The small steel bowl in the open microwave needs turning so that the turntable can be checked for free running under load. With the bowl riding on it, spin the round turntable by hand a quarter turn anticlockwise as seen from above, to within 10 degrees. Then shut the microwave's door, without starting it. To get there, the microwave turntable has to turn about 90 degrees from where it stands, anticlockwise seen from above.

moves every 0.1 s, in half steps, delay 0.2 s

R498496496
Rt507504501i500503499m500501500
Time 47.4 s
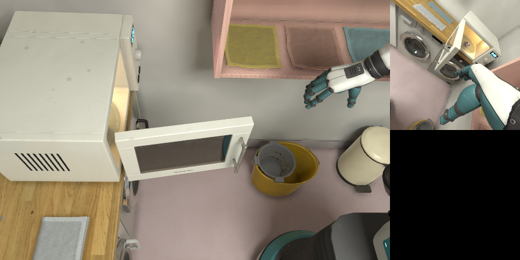C559 R601673378500600500400500498096t515488623i521606624m504606625r487607622l472604602e686670404

Rt537527501i501509496m500509499r500504499
Rt558557487i503525486m500522495r499513495l497504497
Rt550582467i505530479m500539482r497528485l494509493
Rt510587453i505528478m500535479r496531480l490516486
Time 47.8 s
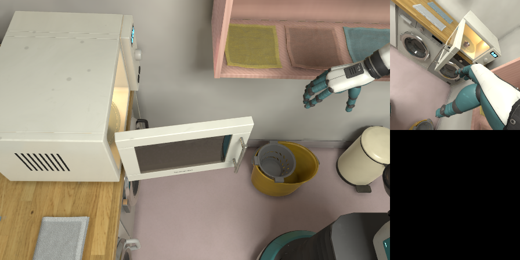C559 R601673378500600500400500498094t539502625i522611622m504612625r487609621l472604602e685671405

Rt485561464i503516485r496521484l491516485
Ri501505495l494508492
Rt488510495i500501499m501500501r499502498
Rt494498506i501490509m501475517r501488510l499499501
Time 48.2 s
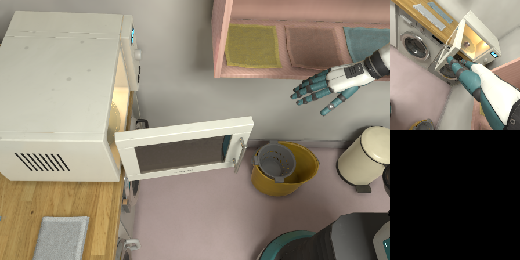C559 R601673378500600500400500498033t563599577i527642599m504651604r483642601l462619590e685671405

Rt491489513i502485513m501418516r504440521l503475513
Rt484483516i502473518m501394475r507402492l512434505
Rt479481514m501423445r506414450l516423471
Rt483490504i501486507m501470450r505458439l510449452
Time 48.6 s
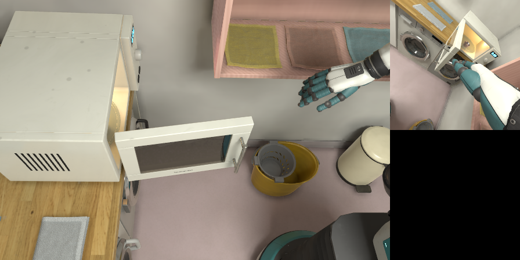C559 R601673378500600500400500498002t553594587i528630611m505594625r485603621l464603601e685671405

Rt489495501i500494503m500496479l507485462
Rt495498500m500500493
Rt499497500m500500494l501501495
R498498495l500501496e495506502
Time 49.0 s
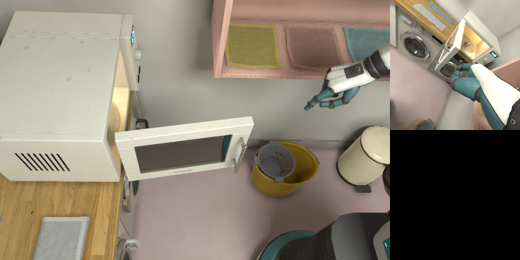C559 R601673378500600500400500498000t532580594i529610621m505540568r490538559l478537558e685671405

R498506495m500500498l500501498e493514503
R496518495l500500499e489530505
R497530497e485544506
R495540498499500498500e485556505
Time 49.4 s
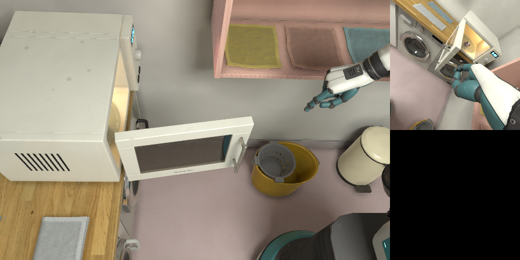C559 R601675378500600500400500498000t533578594i529610622m506540564r490538559l478538555e685673404

R497548497e473572512
R497556497e449598529
R497556497502500499500e442604532
R497546497e472572510
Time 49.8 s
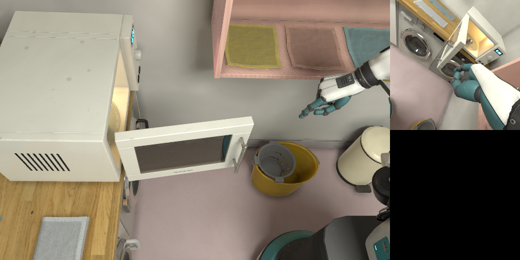C559 R600684378501600499400501498000t533578594i529610622m506540564r490538559l478537555e683681405

R498540496e490552498
R502538495e494552496
R502538495e497550493
R500538496e497550493
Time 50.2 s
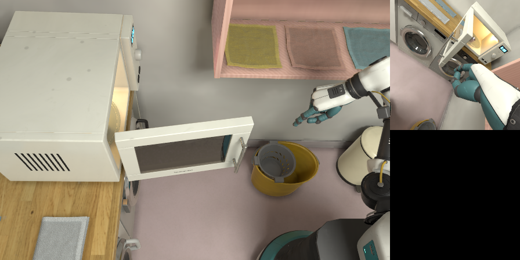C559 R599696378501600500400501498000t533578594i529610622m506540564r490538559l478537555e676699407

R498538496e499548492
R498540496e493554494
R501538497e501548488
R503540497e501548487
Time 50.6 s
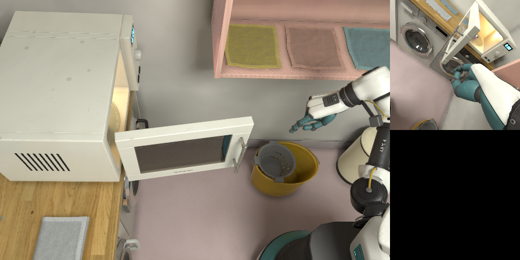C559 R599703378501600500400501498000t533578594i529610622m506540564r490538559l478537555e677706406

R503538497e502548484
R500540496e500550485
R501540497e499552487
R503540497e498554486
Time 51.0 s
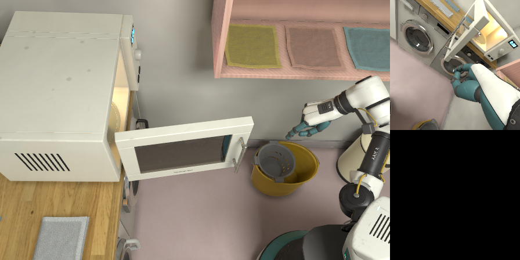C559 R599714378501600500400501498000t533578594i529610622m506540564r490538559l478537555e679717401

R504538498e501550482
R505538496e502550479
R505538496e499552483
R507532497e502548479
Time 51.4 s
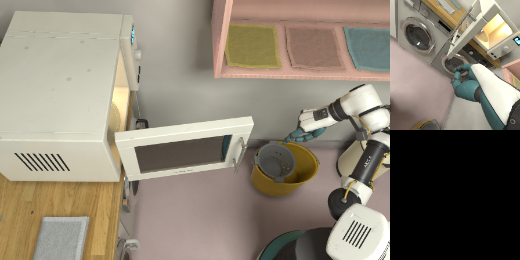C559 R599722378501600500400501498000t533578594i529610622m506540564r490538559l478537555e681726396

R508524499e506538469
R508512499499500503500e507526471
R507502497e501516488
Re498508505
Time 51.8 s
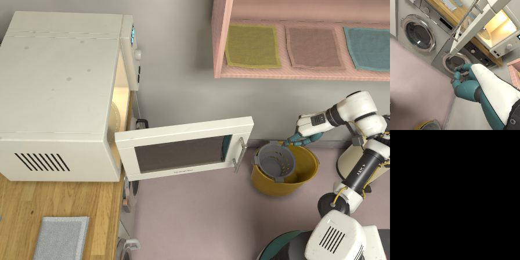C559 R600728378501600500400501498000t533578594i529610622m506540564r490538559l478537555e683733389

hold
hold
hold
hold
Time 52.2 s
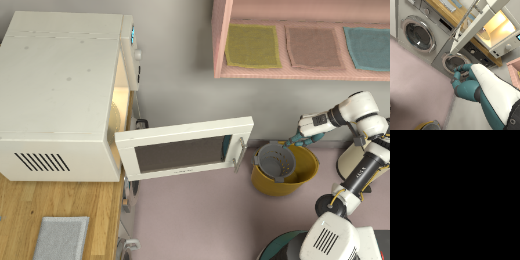C559 R601728378500600500400500498000t533578594i529610622m506540564r490538559l478537555e683733388

R489496500498502501500
R475496502497504503500
R449496507492506506500
R426498511486508508500
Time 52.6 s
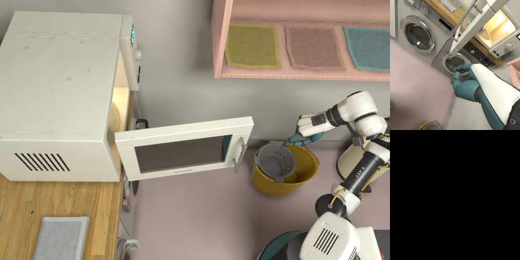C559 R598728378499600499400499500000t533578594i529610622m506540564r490538559l478537555e682733390

R405498518481512511500
R395498520477514512500
R392496519478514514500
R392496517478514514500
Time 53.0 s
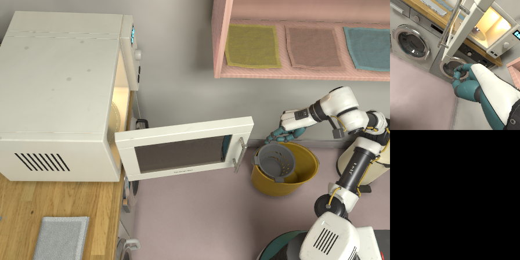C559 R583728381493599489400494506000t533578594i529610622m506540564r490538559l478537555e673733396

R392498519477514517500
R392500519478512519500
R391500520477512521500
R392500519478512520500
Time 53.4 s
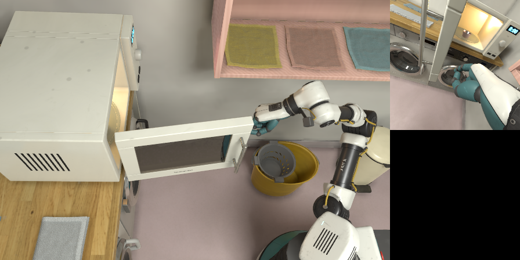C559 R561728384482595474402486517000t533578594i529610622m506540564r490538559l478537555e659734403

R392500519479510522500
R392502517480510524500
R392504517481508526500
R392506517483508527500
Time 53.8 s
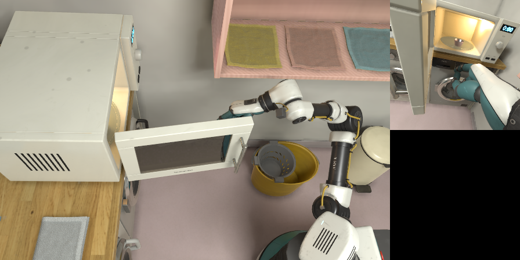C559 R536729388466585460407475527000t533578594i529610622m506540564r490538559l478537555e646735408

R393506514486508528500
R392508512489508529500
R392510508494506531500
R392512503500504530500
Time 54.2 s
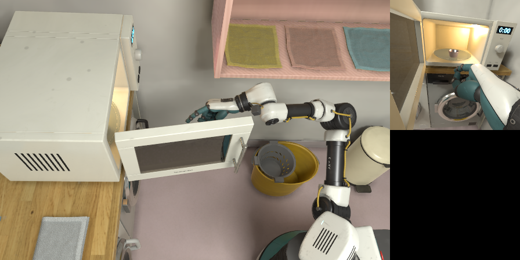C559 R514731392450573454414463535000t533578594i529610622m506540564r490538559l478537555e637729406

R391512500507504530500
R390512498511502526500
R395512494515498524500
R405510493515496520500
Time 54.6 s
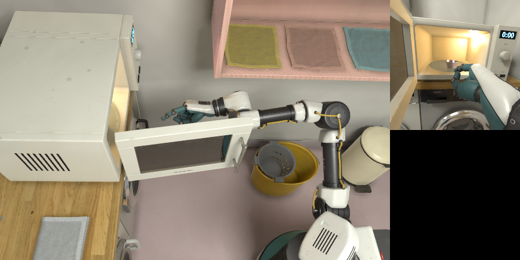C559 R491735393436564457423447535000t533578594i529610622m506540564r490538559l478537555e622717398

R431506491511496515500
R455502491508498509500
R480498494504498505500
R496496495
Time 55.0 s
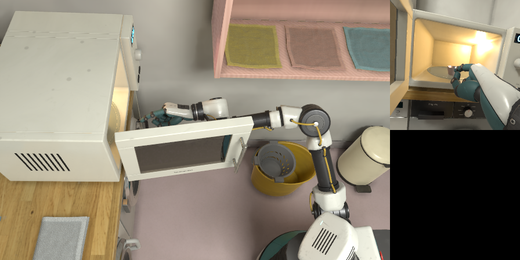C559 R476737392432561460428437529000t533578594i529610622m506540564r490538559l478537555e606713389

hold
hold
hold
hold
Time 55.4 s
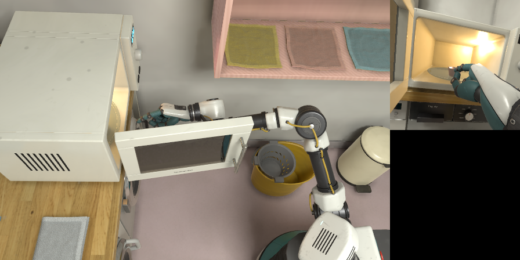C559 R475737391431561460428437528000t533578594i529610622m506540564r490538559l478537555e604713389

hold
R505494496
hold
R505494496
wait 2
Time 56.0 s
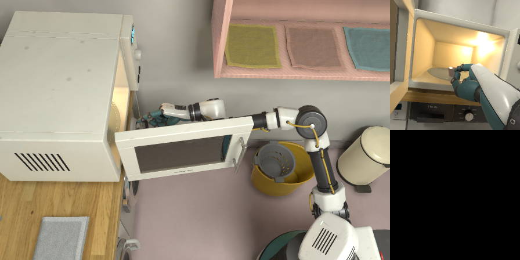C559 R475737391431561460428437528000t533578594i529610622m506540564r490538559l478537555e605713389

R490498498503500503500
R474502496506498504500
R449508494511492504500
R432516490515486504500
R427520488516484502500
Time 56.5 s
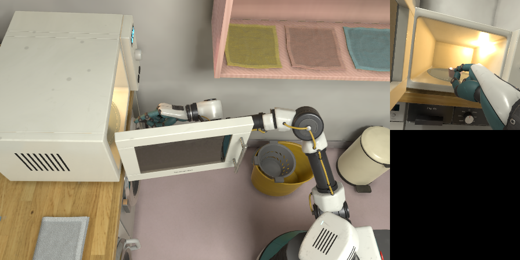C559 R470738391431561461429434524000t533578594i529610622m506540564r490538559l478537555e598714386

R434520489518486501500
R450520491516488497500
R464520494514488496500
R479522496511490495500
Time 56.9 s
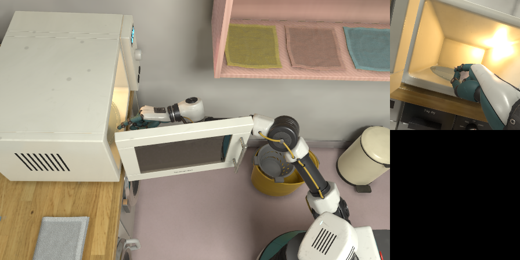C559 R458742390435565461427433510000t533578594i529610622m506540564r490538559l478537555e585720381

R489522500509492496500
R498518501509494496500
R501516502507496497500
R503512501505498498500
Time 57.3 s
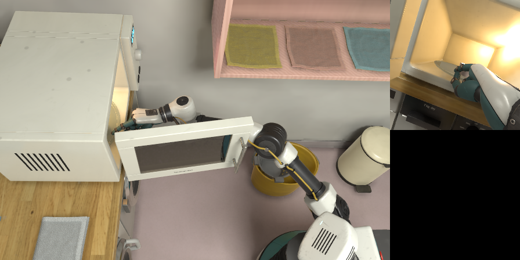C559 R453747390440570462424435500000t533578594i529610622m506540564r490538559l478537555e576729379

R502510499504498498500
hold
Ri499498500
R503502497i499497501
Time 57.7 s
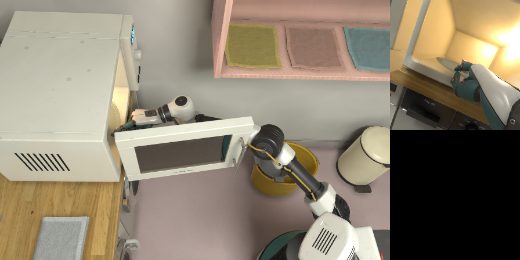C559 R453750390442572463423436496000t533578594i530613620m506540564r490538559l478537555e574732379

R503502497501500497500i498496501
hold
Ri498495502
hold
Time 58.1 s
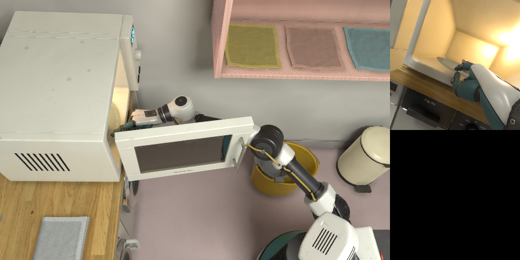C559 R453750390442573463423436496000t533578594i530613620m506540564r490538559l478537555e573732379

R504502500
R507502506499502498500i498495502
R509502516498506496500i498494503
R512502527498508495500i497494503
R513500540498512495500i497493503
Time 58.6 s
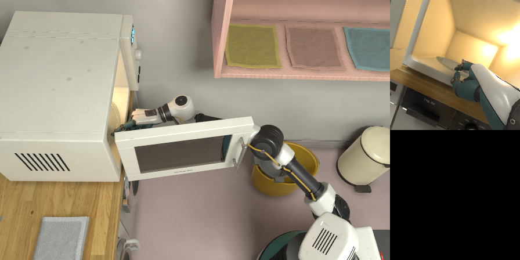C559 R453750392442573463423436497000t533578594i530613620m506540564r490538559l478537555e574732380

R511500550497518493500i497492503
R505500552497522493500i497491503
R499502553499526492500i496491503
R493502549499526494500
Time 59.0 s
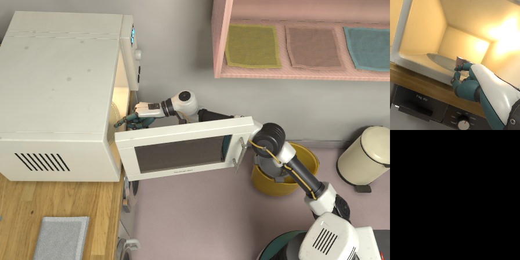C559 R455750401440573468421439506000t533578594i530612621m506540564r490538559l478537555e575734382

R489504540500526496500i496491503
R491504528500522496500i497491503
R494504516500516496500
R495498509500510500500
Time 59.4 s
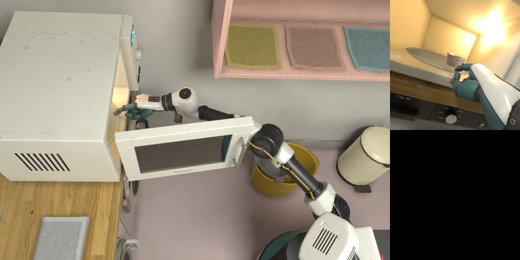C559 R453749410437574476422440518000t533578594i528611621m506540564r490538559l478537555e574736382

R498488501499506507500i498490503
R505482487499494512500i498491503
R519480463499480512500
R524486439500468511500
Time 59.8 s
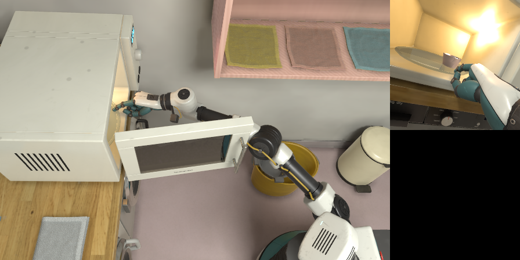C559 R451748412434573479425438523000t533578594i527606622m506540564r490538559l478537555e573736382

R519492419502462510500i502506498
R506500414503466507500i502508498
R494506417506474504500i502507498
R492510438507484501500i501503499
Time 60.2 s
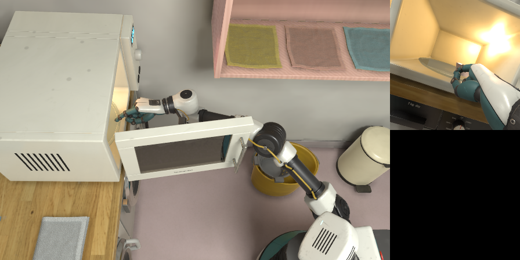C559 R454746397436568464426432504000t533578594i528607623m506540564r490538559l478537555e575732381

R500514470507492495500
R505514491505498491500
R507512501503500492500
R507508501502502495500
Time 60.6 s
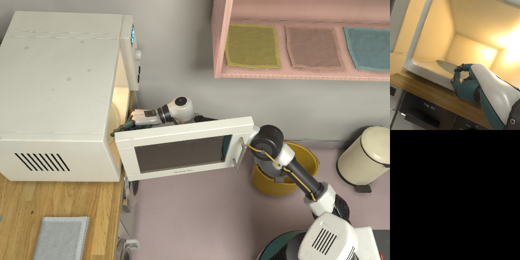C559 R452749390440570462425434496000t533578594i529610622m506540564r490538559l478537555e573731379

R507506506500502496500
R509502516500504496500
R513502529498508495500i498495502
R514500542497512493500
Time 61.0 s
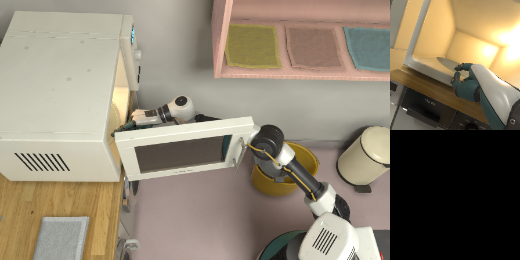C559 R453750391442572463423436496000t533578594i530614620m506540564r490538559l478537555e574732379

R512500552495518493500i497494502
R506500554497522493500i497493502
R499500553499526492500i496493503
R493500549499526494500
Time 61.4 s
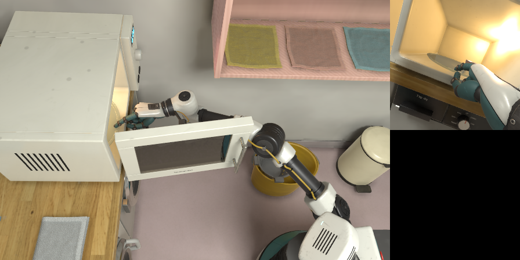C559 R455750400441573467421438505000t533578594i530613620m506540564r490538559l478537555e575733382

R489502540500526496500
R491502528501522497500i497492503
R492502517501518497500
R497504508i498491503
